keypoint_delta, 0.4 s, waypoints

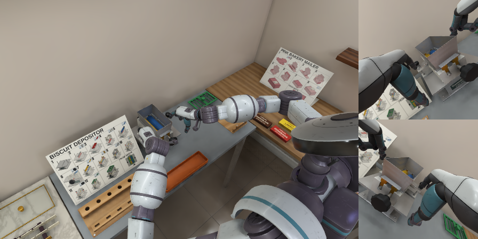R 38 1041 949, -23 95 19, -74 -30 61, 72, tips 21 -6 153, 22 119 155, 8 55 93. L -133 1040 802, -15 95 26, 49 30 -82, 72, tips 21 6 153, 21 -118 155, 9 -54 93. Base. Camera 2052, 3 73 68, 100 -4 0

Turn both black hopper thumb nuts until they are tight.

R473501525504500496497499501t500500500i499505500m500500500 L482501532503501496498499504t500500500i500497499m500500500 B500500501
